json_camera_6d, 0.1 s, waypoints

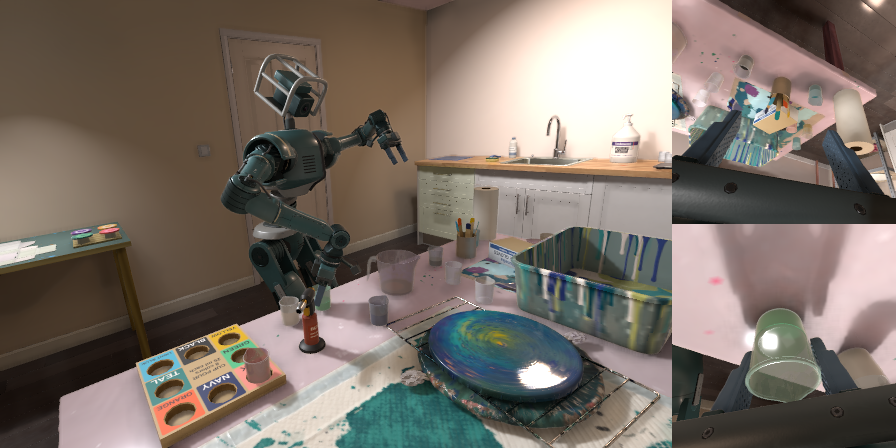R -53 228 1085, -28 92 29, -9 27 -96, 55. L 275 -274 1493, 46 89 -7, 61 -25 76, 87. Base. Camera 539, -7 -96 -26
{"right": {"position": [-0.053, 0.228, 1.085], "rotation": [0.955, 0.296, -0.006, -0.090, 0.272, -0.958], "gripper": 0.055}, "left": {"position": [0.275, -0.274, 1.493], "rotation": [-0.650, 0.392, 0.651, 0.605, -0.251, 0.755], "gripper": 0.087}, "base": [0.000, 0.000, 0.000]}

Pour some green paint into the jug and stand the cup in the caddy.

{"right": {"position": [-0.054, 0.228, 1.085], "rotation": [0.955, 0.296, -0.007, -0.091, 0.272, -0.958], "gripper": 0.048}, "left": {"position": [0.275, -0.274, 1.492], "rotation": [-0.650, 0.392, 0.651, 0.605, -0.251, 0.755], "gripper": 0.087}, "base": [-0.001, 0.000, -0.001]}
